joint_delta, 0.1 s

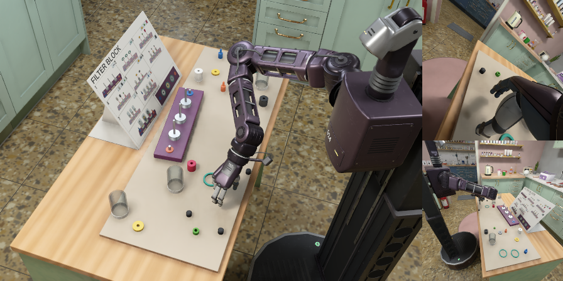R joints 72 44 -108 129 -152 56 -116, 372 -47 45, 0 0 -100, 75 66 0, 62, tips 13 2 105, 20 77 105, 5 76 105, -8 34 56, -18 33 50. Torso joints 686. Base. Camera 562 749 1168, -11 -67 -74, -99 13 4

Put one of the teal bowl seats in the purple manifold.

R505527502497510490499501t500499499i500500499m500500500r500500500l500500500 B500500500
